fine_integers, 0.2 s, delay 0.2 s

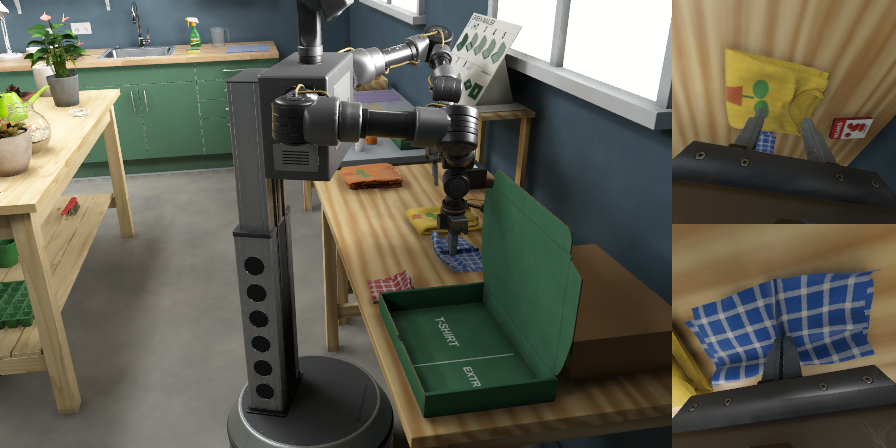R 445 11 833, 1 0 -100, 34 -94 0, 2. L 409 271 951, 9 -11 -99, 94 34 5, 51. Base. Camera 459 -1657 1658, -19 89 -41, 98 20 -2
44507,1052,83348,-30941,-5438,-80,184,40909,27093,95089,17269,24557,-616,5052,0,0,0

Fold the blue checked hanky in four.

44447,985,85160,-30959,-5311,-68,24,40947,27106,95066,17271,24559,-621,5052,-16,0,1
